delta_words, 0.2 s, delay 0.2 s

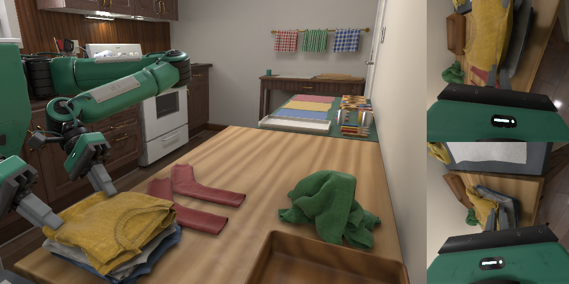R -276 291 431, 75 65 -13, -60 74 29, 7. L -220 292 544, 57 65 -49, -60 75 28, 8. Base. Camera 352, 0 32 95, 100 1 0

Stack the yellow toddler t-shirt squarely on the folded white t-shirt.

R left 1 down 2 away 1 tipaway 0 close 2 L left 1 down 2 tipaway 0 close 1 B500500500
